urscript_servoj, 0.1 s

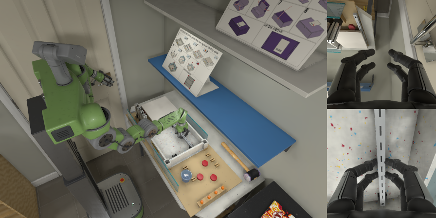R joints -13 33 30 17 24 -86 38, 654 -74 38, 13 1 -99, 99 0 13, 11, tips 18 -14 145, 18 13 145, -18 13 145, -18 -14 146. L joints 76 -20 58 94 101 -142 -83, 336 518 289, 69 2 -72, -3 100 0, 30, tips 18 23 147, 18 -23 147, -18 -23 147, -18 23 147. Torso joints 775. Base. Camera 52 -807 1240, 36 61 -70, 86 -51 0
servoj([-0.2197, 0.5805, 0.5191, 0.3011, 0.4184, -1.5094, 0.6635]) # right
rq_move(234) # right
set_thumb([0.018, -0.014, 0.145]) # right
set_index([0.018, 0.013, 0.145]) # right
set_middle([-0.018, 0.013, 0.145]) # right
set_ring([-0.018, -0.014, 0.146]) # right
servoj([1.3225, -0.3500, 1.0133, 1.6461, 1.7600, -2.4821, -1.4567]) # left
rq_move(195) # left
set_thumb([0.018, 0.023, 0.147]) # left
set_index([0.018, -0.023, 0.147]) # left
set_middle([-0.018, -0.023, 0.147]) # left
set_ring([-0.018, 0.023, 0.147]) # left
set_torso([0.775])
set_base([0.000, 0.000, 0.0000])

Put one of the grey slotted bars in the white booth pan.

rq_move(239) # right
set_thumb([0.018, -0.015, 0.145]) # right
set_thumb([0.018, 0.023, 0.146]) # left
set_index([0.018, -0.023, 0.146]) # left
set_middle([-0.018, -0.023, 0.146]) # left
set_ring([-0.018, 0.023, 0.146]) # left
set_base([0.000, 0.000, 0.0001])
